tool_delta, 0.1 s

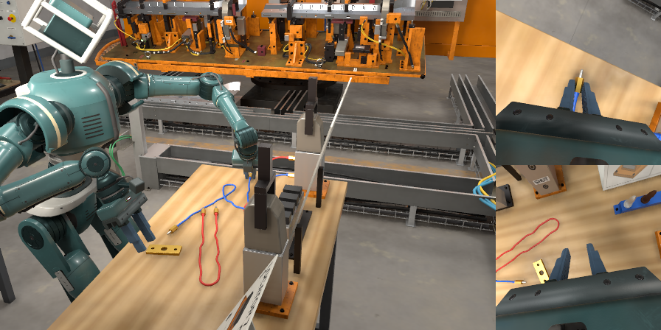R -242 586 844, 43 89 -13, -30 0 -95, 32. L -2 724 1448, 5 89 46, 99 0 -10, 15. Base. Camera 739, -1 43 90, 100 2 0

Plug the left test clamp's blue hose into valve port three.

L503498494500500500485 B500500500
